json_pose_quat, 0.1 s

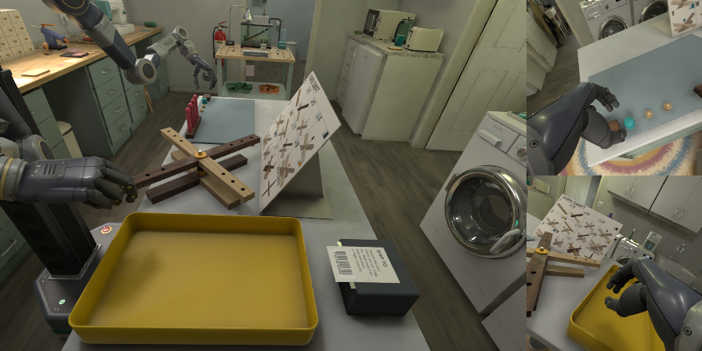R 386 -353 953, 39 34 -86, 88 13 45, 12, tips 15 33 124, 24 60 126, 6 60 125, -10 40 66, -21 39 60. L 387 528 882, 0 -35 -94, -100 0 1, 42, tips 15 -18 124, 24 -75 125, 6 -76 125, -10 -40 66, -21 -39 60. Base. Camera 615 -716 1276, 6 81 -58, 100 -2 6
{"right": {"position": [0.386, -0.353, 0.953], "rotation": [0.046, 0.605, 0.750, 0.263], "gripper": 0.012, "thumb": [0.015, 0.033, 0.124], "index": [0.024, 0.060, 0.126], "middle": [0.006, 0.060, 0.125], "ring": [-0.010, 0.040, 0.066], "little": [-0.021, 0.039, 0.060]}, "left": {"position": [0.387, 0.528, 0.882], "rotation": [0.127, 0.697, -0.695, 0.123], "gripper": 0.042, "thumb": [0.015, -0.018, 0.124], "index": [0.024, -0.075, 0.125], "middle": [0.006, -0.076, 0.125], "ring": [-0.010, -0.040, 0.066], "little": [-0.021, -0.039, 0.060]}, "base": [0.000, 0.000, 0.000]}

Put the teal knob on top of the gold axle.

{"right": {"rotation": [0.045, 0.605, 0.750, 0.264], "index": [0.023, 0.060, 0.125], "ring": [-0.010, 0.040, 0.067]}, "left": {"position": [0.387, 0.527, 0.878], "rotation": [0.125, 0.698, -0.695, 0.122], "thumb": [0.014, -0.018, 0.124], "index": [0.023, -0.075, 0.125], "ring": [-0.010, -0.040, 0.067], "little": [-0.021, -0.039, 0.059]}}
